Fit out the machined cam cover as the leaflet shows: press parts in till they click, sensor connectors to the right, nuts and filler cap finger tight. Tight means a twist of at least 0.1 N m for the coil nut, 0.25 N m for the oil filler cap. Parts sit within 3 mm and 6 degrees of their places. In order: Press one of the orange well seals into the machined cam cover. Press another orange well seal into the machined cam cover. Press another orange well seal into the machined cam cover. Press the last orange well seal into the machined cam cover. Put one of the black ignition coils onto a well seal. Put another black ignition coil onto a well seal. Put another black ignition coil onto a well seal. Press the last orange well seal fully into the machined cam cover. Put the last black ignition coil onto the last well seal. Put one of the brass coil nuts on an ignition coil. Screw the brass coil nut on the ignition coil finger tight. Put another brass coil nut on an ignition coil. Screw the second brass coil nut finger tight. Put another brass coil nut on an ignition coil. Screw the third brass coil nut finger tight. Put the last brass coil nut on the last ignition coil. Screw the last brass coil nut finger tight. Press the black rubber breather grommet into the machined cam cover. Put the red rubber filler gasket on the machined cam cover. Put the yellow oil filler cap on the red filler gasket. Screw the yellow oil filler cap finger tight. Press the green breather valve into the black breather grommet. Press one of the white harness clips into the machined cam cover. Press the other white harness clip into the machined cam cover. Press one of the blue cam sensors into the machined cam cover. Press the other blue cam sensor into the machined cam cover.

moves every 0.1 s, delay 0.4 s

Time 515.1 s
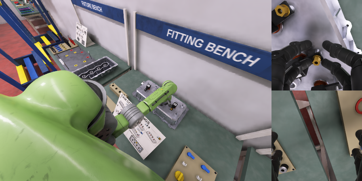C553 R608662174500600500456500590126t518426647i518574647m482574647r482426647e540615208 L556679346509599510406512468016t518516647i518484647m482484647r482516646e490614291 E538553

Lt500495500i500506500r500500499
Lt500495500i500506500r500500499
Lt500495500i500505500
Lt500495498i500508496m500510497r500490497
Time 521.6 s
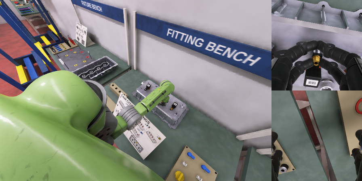C553 R608661174500600500456500590126t518426647i518574647m482574647r482426647e540615208 L552679347510599510428500569000t519505645i518495645m482488646r482511646e487617291 E538553

L501498508507558506500
L503498508507554505500i500530479r500464477
L502498505504533503500t500486492i500522487m500527486r500472485
L500499502502511501500t500500498i500504497m500510496r500490495
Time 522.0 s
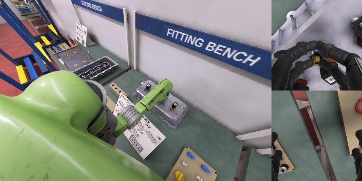C553 R608661174500600500456500590126t518426647i518574647m482574647r482426647e540615208 L551678350510599509509490599000t519505645i518495645m482489646r482511647e487620292 E538553

Lt500510501i500490501m500496500r500503499
Lt500510502i500488502m500495501r500505500
Lt500508502m500495501r500505499
Lm500496501
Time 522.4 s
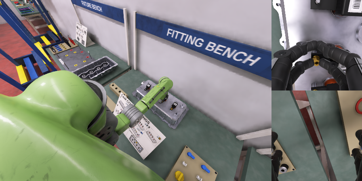C553 R608661175500600500456500590126t518426647i518574647m482574647r482426647e540615208 L552678353510599509573486567000t519505645i518495645m482489646r482512647e489621295 E538553

Lt500501500m500499500r500505500
L499500499499496499500r500505501
L497500496497475497500r500505502
L495500494495453495500m500501500r500505502
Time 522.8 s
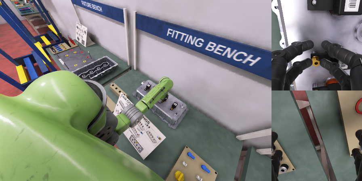C553 R608661175500600500456500590126t518426647i518574647m482574647r482426647e540615208 L552678354510599510574486566014t518515647i518486646m482484647r482514646e489621295 E538553

L495501492494444495500r500505502
Re500499500 L497501491494442495500e497499494
L500501490494442494500r500499500
L501501490494442494500r500497500
